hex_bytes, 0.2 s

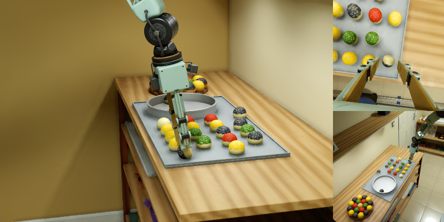R 36 552 1615, 16 99 3, 19 0 -98, 64. Base. Camera 630, -1 28 96, 100 2 0

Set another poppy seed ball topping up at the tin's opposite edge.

7D98008E6800800800A26800800800
